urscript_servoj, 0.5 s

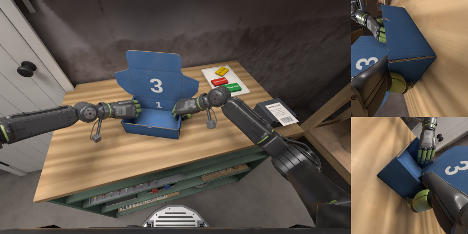R joints 43 25 -48 89 70 -62 -48, 509 -28 22, 22 11 -97, 9 99 13, 4, tips 15 40 122, 20 59 124, 4 58 124, -13 59 121, -28 60 109. L joints 73 58 -101 97 99 -11 -85, 549 201 26, 71 -2 -70, 3 100 0, 5, tips 12 -37 125, 20 -56 124, 4 -58 124, -13 -59 122, -27 -64 109. Torso joints 458. Base. Head 0 52. Camera 96 0 560, 62 0 -78, 0 -100 0
servoj([0.7481, 0.4358, -0.8308, 1.5560, 1.2156, -1.0887, -0.8402]) # right
rq_move(245) # right
set_thumb([0.015, 0.040, 0.122]) # right
set_index([0.020, 0.059, 0.124]) # right
set_middle([0.004, 0.058, 0.124]) # right
set_ring([-0.013, 0.059, 0.121]) # right
set_little([-0.028, 0.060, 0.109]) # right
servoj([1.2716, 1.0078, -1.7643, 1.6973, 1.7347, -0.1949, -1.4756]) # left
rq_move(241) # left
set_thumb([0.012, -0.037, 0.125]) # left
set_index([0.020, -0.056, 0.124]) # left
set_middle([0.004, -0.058, 0.124]) # left
set_ring([-0.013, -0.059, 0.122]) # left
set_little([-0.027, -0.064, 0.109]) # left
set_torso([0.458])
set_base([0.000, 0.000, 0.0000])
set_head([-0.0014, 0.9019])

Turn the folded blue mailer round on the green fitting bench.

servoj([0.7039, 0.4633, -0.8687, 1.6945, 0.9673, -0.9967, -0.7545]) # right
rq_move(255) # right
set_thumb([0.016, 0.051, 0.118]) # right
set_index([0.021, 0.055, 0.122]) # right
set_middle([0.004, 0.051, 0.120]) # right
set_ring([-0.013, 0.056, 0.120]) # right
set_little([-0.028, 0.058, 0.108]) # right
servoj([1.2324, 1.0025, -1.7507, 1.6895, 1.7530, -0.1706, -1.5277]) # left
rq_move(255) # left
set_thumb([0.017, -0.056, 0.118]) # left
set_index([0.020, -0.052, 0.123]) # left
set_middle([0.004, -0.057, 0.123]) # left
set_ring([-0.012, -0.055, 0.120]) # left
set_little([-0.028, -0.064, 0.109]) # left
set_base([0.000, 0.000, 0.0002])
set_head([-0.0004, 0.9004])
